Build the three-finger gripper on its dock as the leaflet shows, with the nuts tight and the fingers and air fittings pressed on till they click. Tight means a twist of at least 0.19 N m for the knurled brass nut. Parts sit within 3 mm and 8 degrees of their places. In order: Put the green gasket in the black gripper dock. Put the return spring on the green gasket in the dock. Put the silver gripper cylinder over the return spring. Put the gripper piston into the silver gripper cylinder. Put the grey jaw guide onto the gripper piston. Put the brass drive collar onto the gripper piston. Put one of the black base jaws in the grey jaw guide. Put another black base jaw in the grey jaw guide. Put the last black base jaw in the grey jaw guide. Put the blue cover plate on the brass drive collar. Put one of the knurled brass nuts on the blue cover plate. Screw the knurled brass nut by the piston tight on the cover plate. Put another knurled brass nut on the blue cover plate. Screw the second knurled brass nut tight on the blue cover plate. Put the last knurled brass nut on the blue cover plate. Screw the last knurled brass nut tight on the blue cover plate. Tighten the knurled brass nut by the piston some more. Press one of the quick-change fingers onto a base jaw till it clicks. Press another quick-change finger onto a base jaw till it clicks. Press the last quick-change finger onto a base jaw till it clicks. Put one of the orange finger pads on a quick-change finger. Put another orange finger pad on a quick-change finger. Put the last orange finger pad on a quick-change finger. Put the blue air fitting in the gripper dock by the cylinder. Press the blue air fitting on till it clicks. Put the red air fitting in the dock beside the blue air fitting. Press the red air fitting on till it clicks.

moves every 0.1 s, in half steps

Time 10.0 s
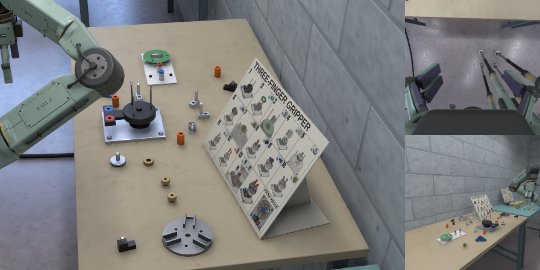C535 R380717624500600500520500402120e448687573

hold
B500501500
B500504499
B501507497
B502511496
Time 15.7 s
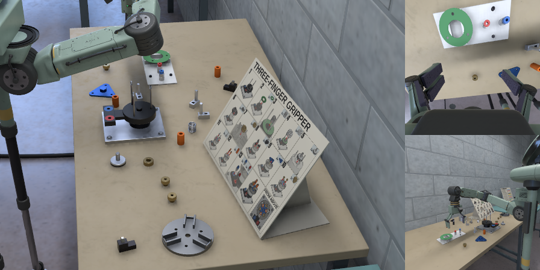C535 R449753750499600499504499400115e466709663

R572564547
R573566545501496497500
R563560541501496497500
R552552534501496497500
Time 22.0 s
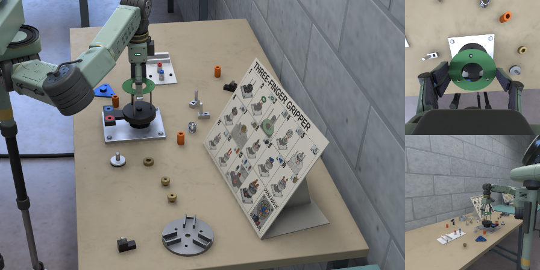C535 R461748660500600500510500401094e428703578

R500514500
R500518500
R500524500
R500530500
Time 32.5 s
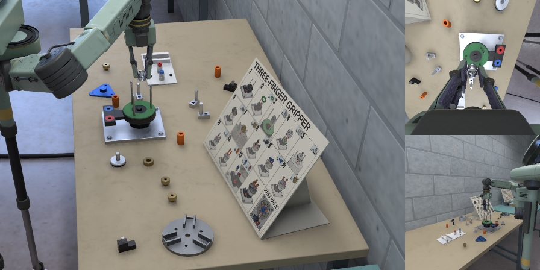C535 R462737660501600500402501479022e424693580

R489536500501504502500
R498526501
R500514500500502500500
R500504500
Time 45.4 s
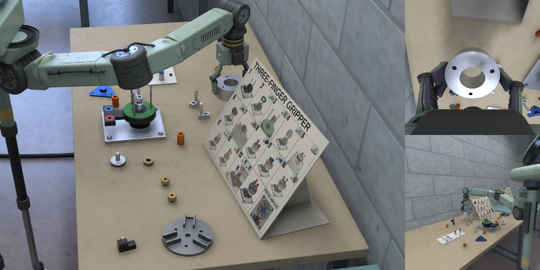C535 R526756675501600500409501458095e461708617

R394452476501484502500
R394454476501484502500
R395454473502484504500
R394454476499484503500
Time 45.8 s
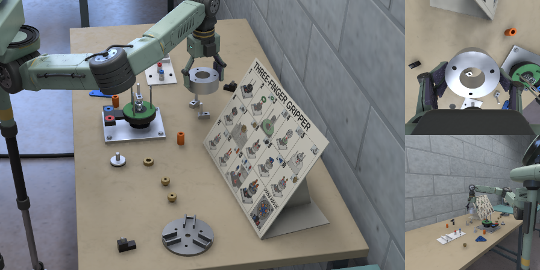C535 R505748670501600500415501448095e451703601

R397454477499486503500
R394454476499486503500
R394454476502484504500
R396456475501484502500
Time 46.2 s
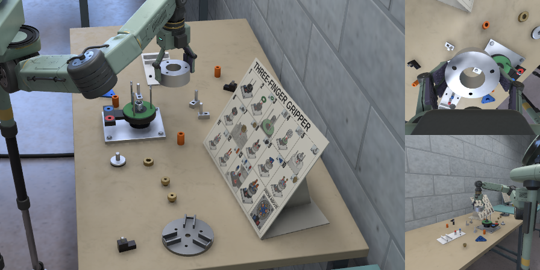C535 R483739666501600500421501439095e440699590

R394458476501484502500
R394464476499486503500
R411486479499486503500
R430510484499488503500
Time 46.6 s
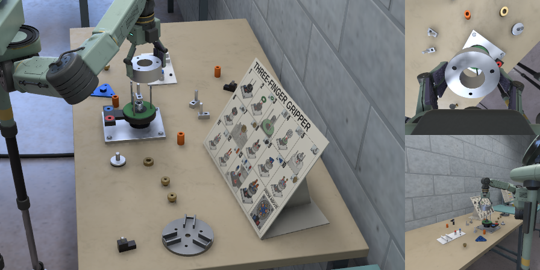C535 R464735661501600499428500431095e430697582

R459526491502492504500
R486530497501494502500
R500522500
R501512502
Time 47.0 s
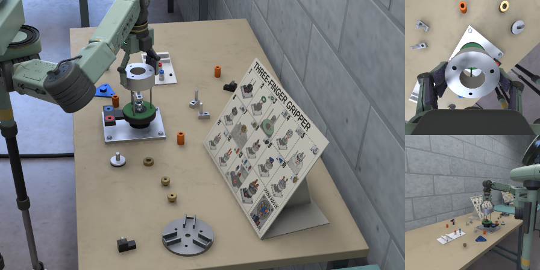C535 R461740660500600499430500428095e429701579

hold
hold
hold
R500502500
R501508502500498500500
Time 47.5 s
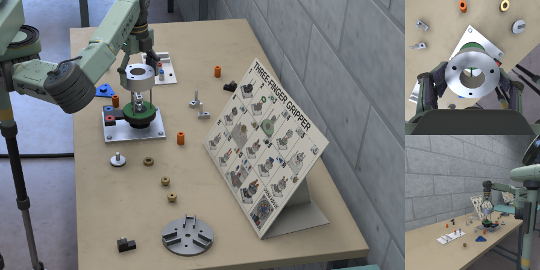C535 R460741660500600499430500428095e429702579

R501510502
R500506500
R500504500
R500506500
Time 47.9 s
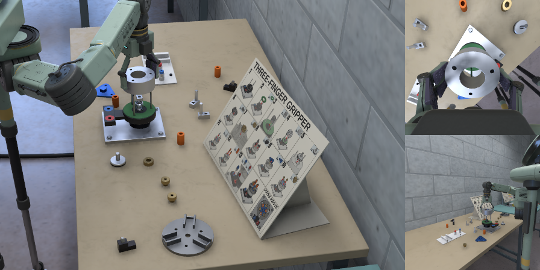C535 R461743660500600499431500428095e429703578

R500510500
R500516500
R500520500502500499500
R500526500
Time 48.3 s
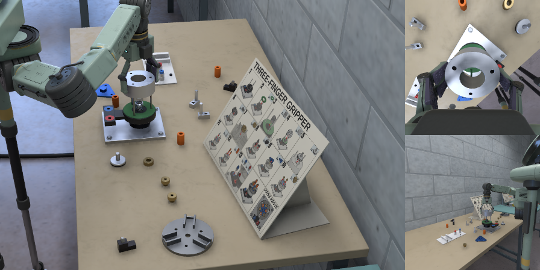C535 R460747660500600499431500428095e429705578

R500538500
R500546500
R500548500
R500546500
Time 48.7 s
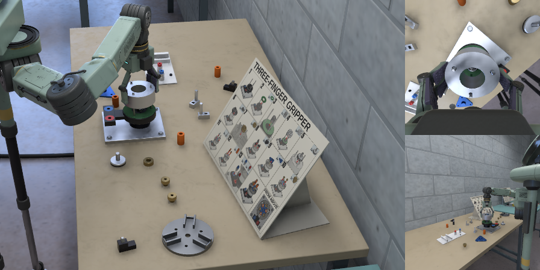C535 R461757660500600500430500428095e430710577

R500536500
R500526500
R500512500
R500506500
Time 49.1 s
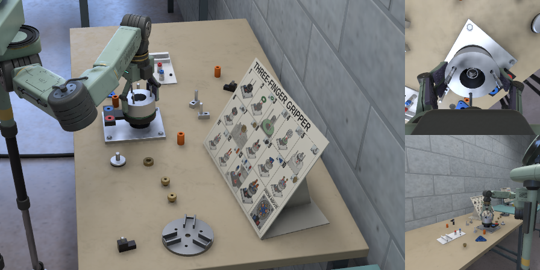C535 R461763660500600500431500428095e430713576

R500500500
hold
hold
R500502500500500500510
R500502500500500500506
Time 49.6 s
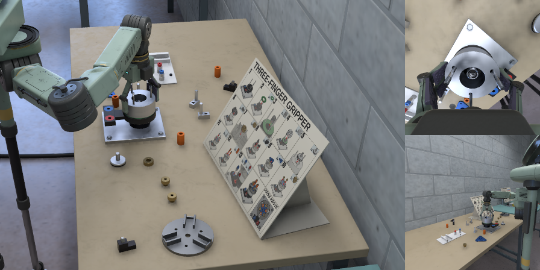C535 R461763660500600500431500428097e430713576

hold
hold
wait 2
R500488500
R500474500
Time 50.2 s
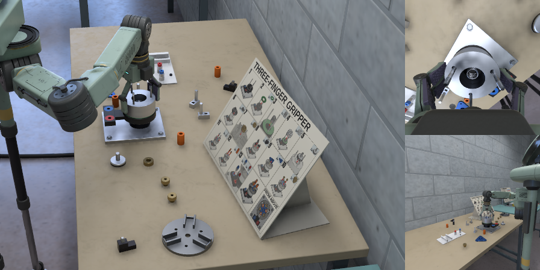C535 R461763660500600500431500428101e430713576

R500450500
R500434500
R500424500
R500426500
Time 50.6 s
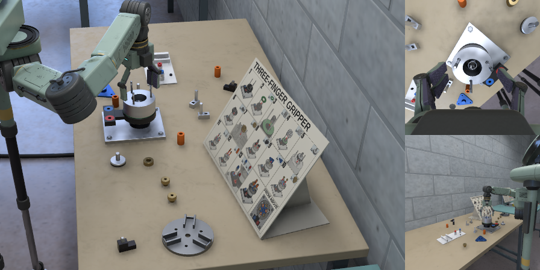C535 R461751660500600500431500428101e429707577

R500428500
R498434496500502500460
R494452470500506500460
R487472440498510501460e445492467
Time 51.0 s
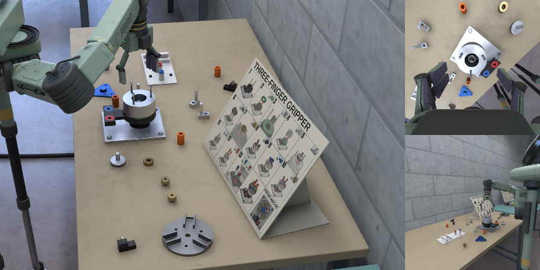C535 R460737658501600500429501429098e427701578

R481500415501514502460e405490451
R477520401500516500460e386498447
R475530395500516500460e375500451
R474530394498514501460e382514459
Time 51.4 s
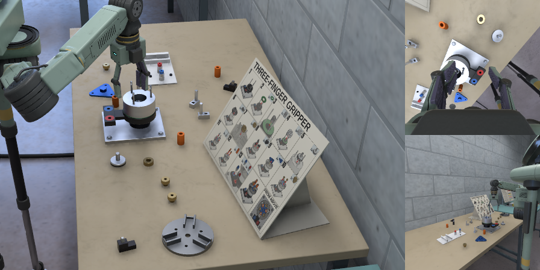C535 R456740639501600500423501437064e405701567

R474532394498516501468e383512470
R477538399498516501500e388512478
R480554413500516500500e407522485
R484572431500514500500
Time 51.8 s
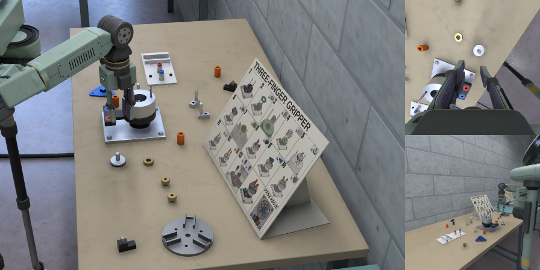C535 R451748618500600500416500446032e383705562

R492580460498512501500
R497576484498512501500
R498562496498510501500
R500544500500506500500
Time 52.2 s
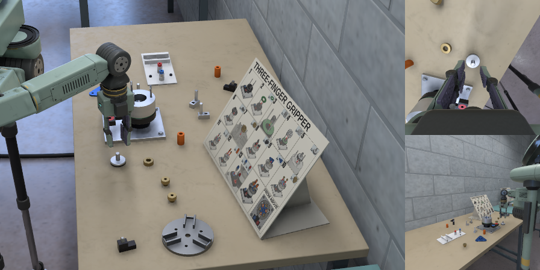C535 R450763613500600500412500453032e378713560

R500526500
R500514500499502498500
hold
hold
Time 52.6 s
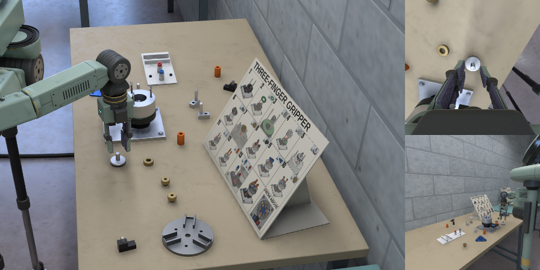C535 R450767613500600500411500455032e377715560

hold
R499524503
R497544503
R497544503
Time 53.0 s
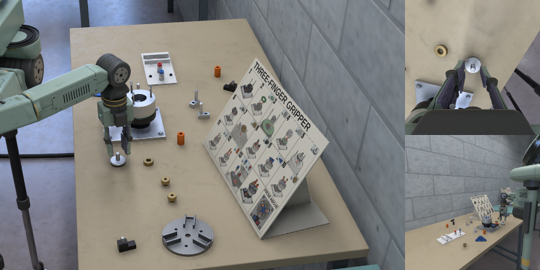C535 R449772613500600500411500454032e377717559

R498528501
R500516500
R500508500
hold
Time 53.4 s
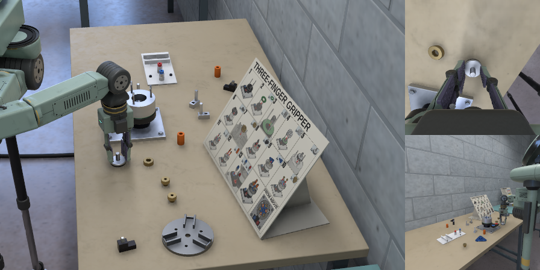C535 R449776613500600500411500455032e377719559

hold
R500500500500500500474
hold
hold
hold
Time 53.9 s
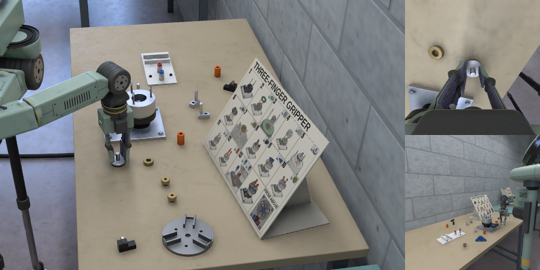C535 R449776614500600500411500455022e377719559

hold
hold
hold
hold
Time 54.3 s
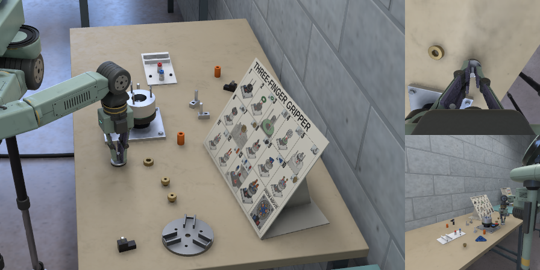C535 R449776614500600500411500455010e377719559

hold
hold
R500480500
R500456500
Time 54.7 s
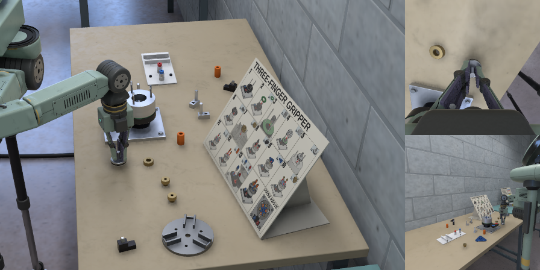C535 R449773613500600500411500455010e377718559

R499428498
R500410500
R502394504
R504394514501502502500
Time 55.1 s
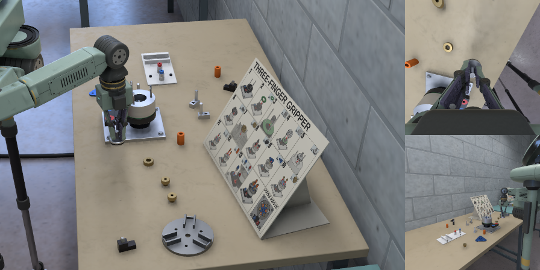C535 R449754614501600500411500455010e377710561

R509400537
R516416563e553432523
R522440588e572430530
R525462605e583436536
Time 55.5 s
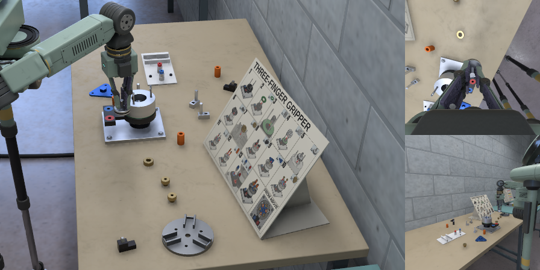C535 R453739628500600499410499455010e387696565

R527476608e599462534
R528478612e610476538
R529480614502502499500e618490543
R526486606e611494551
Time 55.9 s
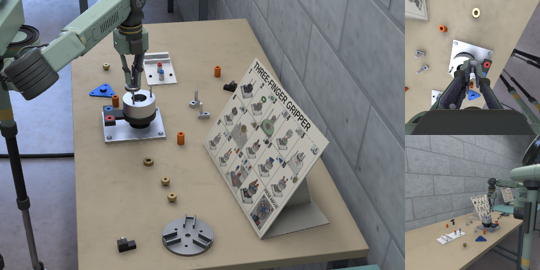C535 R458735651500600500410499456010e409690574

R520510583e590510538
R511534552e569536518
R506546524e543542503
R503540507
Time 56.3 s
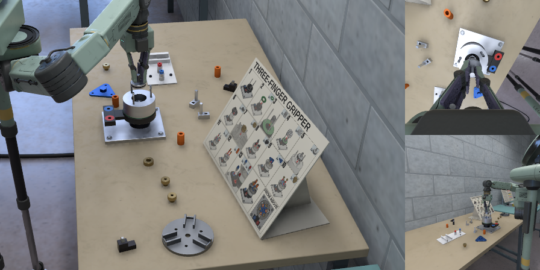C535 R461741660500600500410500456010e424694579

R500526500
R499514498
hold
R500502500
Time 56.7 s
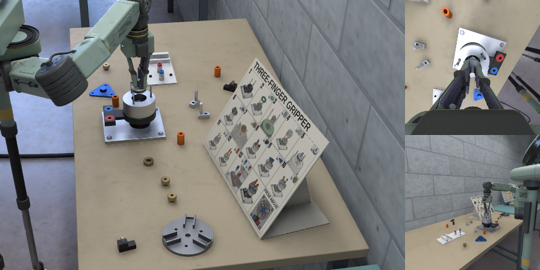C535 R461744660500600500410500456010e424696578

hold
hold
R500510500
R500520500497500499500
R501528502
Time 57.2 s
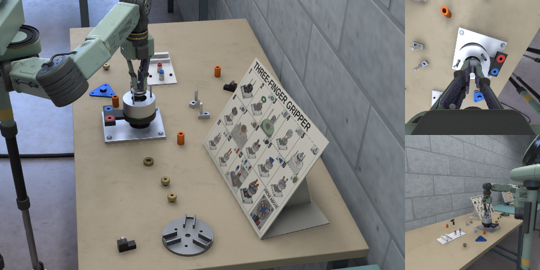C535 R460747660500600499410500456010e425697578

R501526502
R500520500
R500510500
R500506500
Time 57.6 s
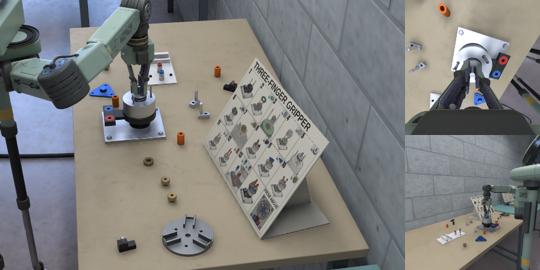C535 R461750660500600499410500456010e426698578

R500508500
R500514500
R500516500
R500520500
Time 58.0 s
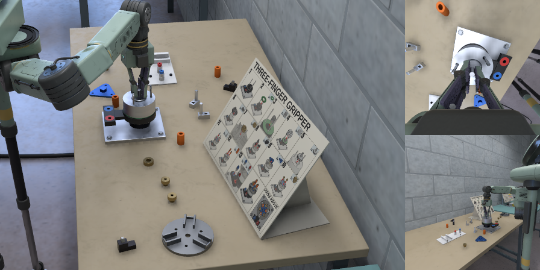C535 R461753660500600499410500456009e426699578

R500514500
R500508500
hold
hold
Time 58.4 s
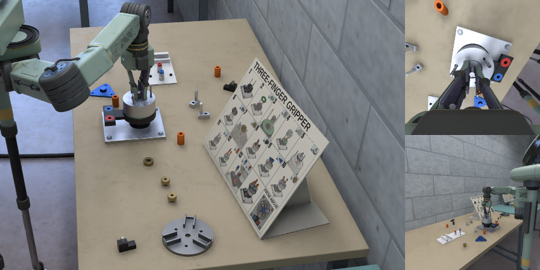C535 R460755660500600499410500456009e426700578

R500500500500500500510
R500500500500500500508
hold
hold
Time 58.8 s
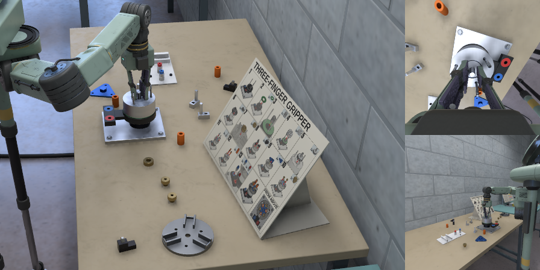C535 R460755660500600499410500456017e426700578

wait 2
R500490500
R500476500
R500462500
R500456500
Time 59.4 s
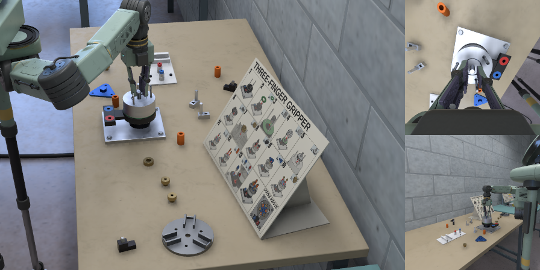C535 R460750660501600499410500456017e425698578

R500456500
R501456497
R507462482500502500500
R515470463500506500530
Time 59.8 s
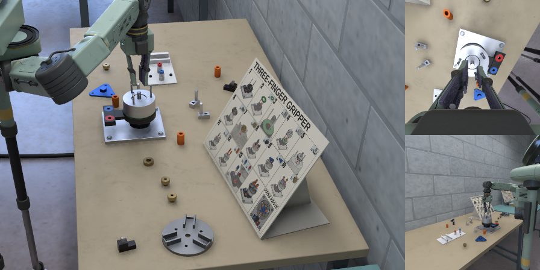C535 R461741659501600499410500457017e424695578

R525486435500510500500
R533504414500512500500
R537518399500514500500
R540520394500514500500
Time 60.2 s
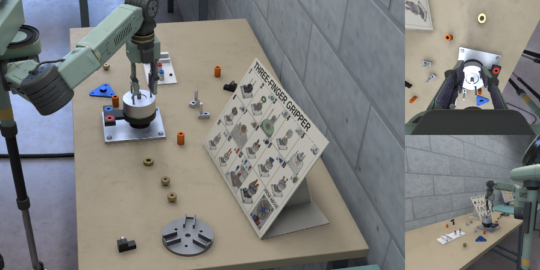C535 R467741643501600500407500464040e416700572

R538520395498514501500
R541522391498514501500e449506478
R541524391500514500500e448490485
R541522391499514498500e458496488
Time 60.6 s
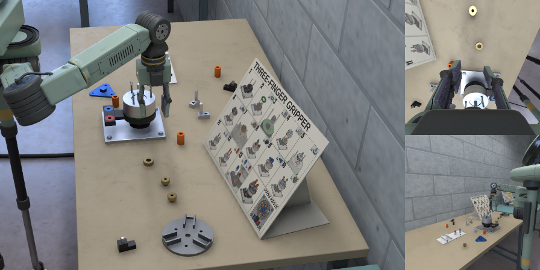C535 R475745621500600500404500474047e406703567

R541522391499514498500e473512488
R542522395499514498500
R541524391497514499500
R540522394497514499500
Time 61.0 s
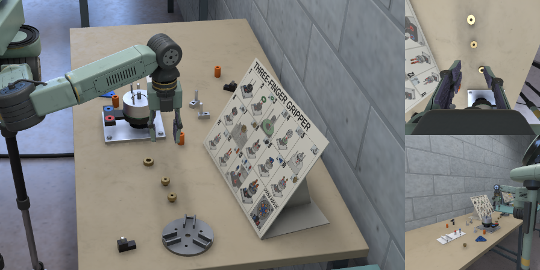C535 R484750599500600500401500483047e402707564

R540522396499514498500
R542522395499514498500
R541524393497514499500
R541526393497514499500
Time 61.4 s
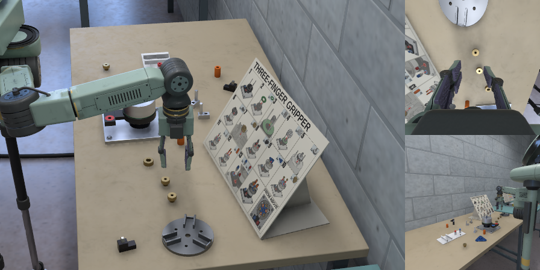C535 R492755577500600500400500493047e404710564

R542530395499514498500
R541534398499514498500
R533542419499512498500
R524550440497510499500
